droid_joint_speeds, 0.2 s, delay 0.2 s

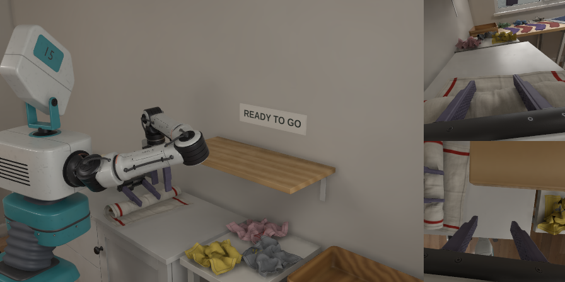R joints 128 64 -106 129 -71 93 82, 343 -255 228, 9 -2 -100, -31 -95 -1, 75. L joints 54 22 -67 70 -52 61 -85, 470 -82 80, -21 -92 -33, -97 23 -1, 85. Torso joints 302. Base. Camera -827 -1206 839, 81 51 -29, 53 -85 -1

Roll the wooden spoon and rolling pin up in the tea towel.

[0.00, 0.00, 0.00, 0.00, 0.00, 0.00, 0.00, 0.42, -0.01, -0.08, -0.03, -0.01, -0.04, -0.07, 0.03, 0.34, 0.000, 0.000, 0.000, 0.00]
